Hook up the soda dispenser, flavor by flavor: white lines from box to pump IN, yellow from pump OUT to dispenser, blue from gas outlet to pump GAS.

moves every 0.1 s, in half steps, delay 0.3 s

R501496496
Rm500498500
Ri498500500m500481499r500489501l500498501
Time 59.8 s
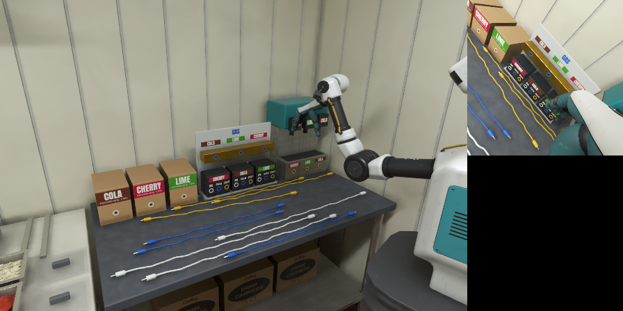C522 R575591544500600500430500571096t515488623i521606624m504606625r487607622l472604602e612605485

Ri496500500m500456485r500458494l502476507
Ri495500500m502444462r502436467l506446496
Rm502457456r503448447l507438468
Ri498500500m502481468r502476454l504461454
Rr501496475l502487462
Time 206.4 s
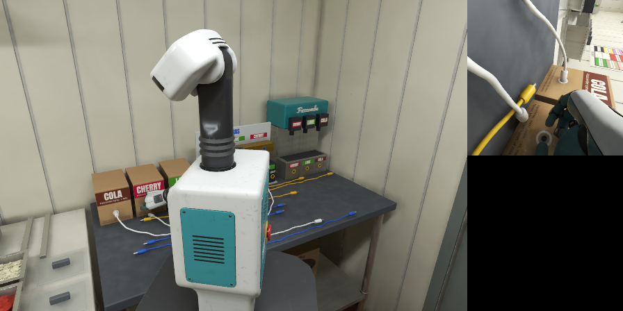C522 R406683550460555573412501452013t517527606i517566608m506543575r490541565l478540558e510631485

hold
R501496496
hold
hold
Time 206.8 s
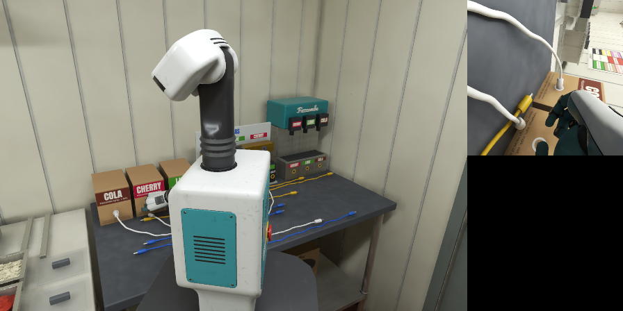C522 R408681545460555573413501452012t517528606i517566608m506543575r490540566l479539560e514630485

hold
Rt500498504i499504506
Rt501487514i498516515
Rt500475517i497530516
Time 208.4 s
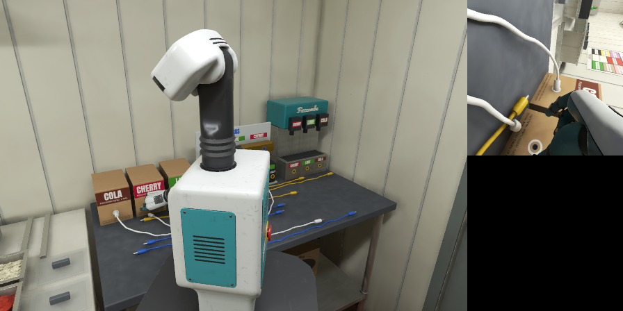C522 R407679543460556573413501452050t515503627i515592626m506543575r490540566l479539560e515629485

R488476470479490486500t500512500i500489500
R488482468479490488500t500511500i500488500
R488486470484490490500t500509500i500487500
R489490472487492492500t500509500i500487500
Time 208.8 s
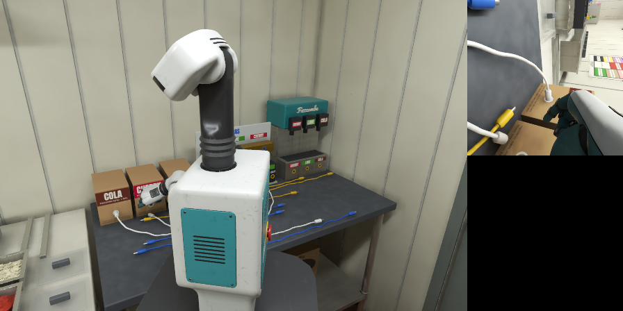C522 R405674538461567563416502446038t515509625i515579626m506543575r490540566l479539560e515619492

R494494481t500509500i500494500
Rt500511500i500495500
Rt500502499i500495499
Rt501510497i502486496m500500498r500501499l500500499
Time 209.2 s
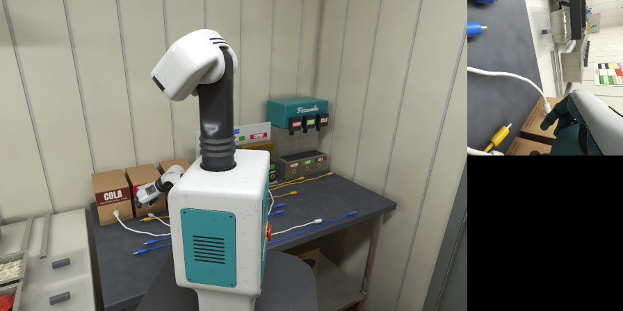C522 R403672532462576553419501441018t515521625i515564626m506543574r490540566l479539560e512614495

R499496498t500502499i500498499m500501500r500501500l500501500
Rt500511498i501493497m500500498r500500499l500500499
Rt501516496i502489495m500500497r500500497l500500497
Rt499500502i499506502m500500501r500500501l500500501 B498498500
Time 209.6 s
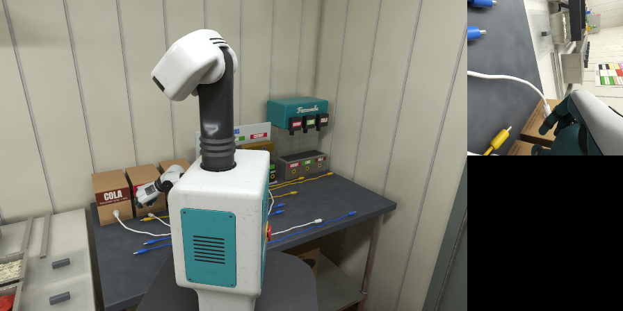C522 R403672532462576553420501441004t516530623i516554624m506543574r490540565l479539559e512614495

Rt500498501i499505502m500500501r500500501l500500501 B492493499
Rt499494502i498511503m500500502 B485487497
Rm500500501r500500501 B479482496
B477479496
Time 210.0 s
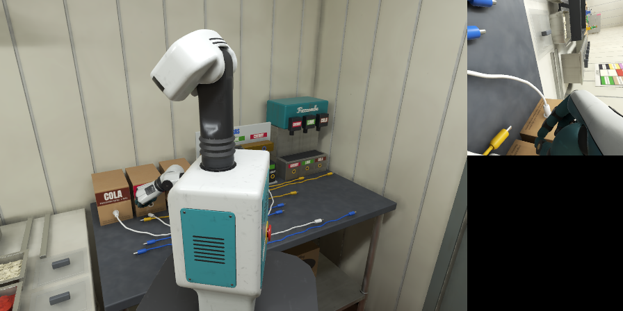C522 R403672532462576553420502441000t515537623i517554623m506544573r490540565l479539558e512614495

B478480497
B483485498
B491492499
hold
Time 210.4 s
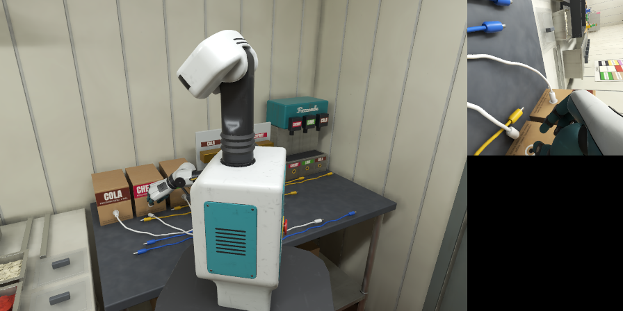C522 R416672540463576553419501441005t515533624i515561625m506544574r490540566l479539559e522614500

hold
hold
hold
hold
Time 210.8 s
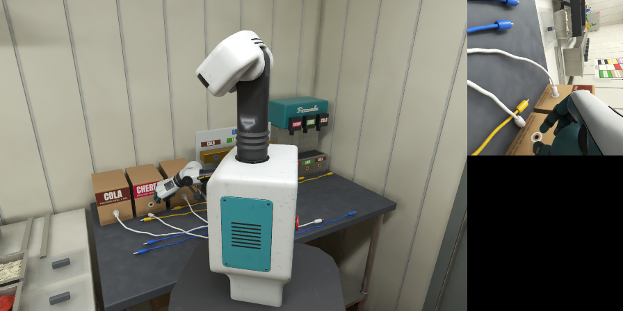C522 R420672542463576553419501442005t515533624i515561625m506544575r490540566l479539559e528615503

hold
hold
hold
hold
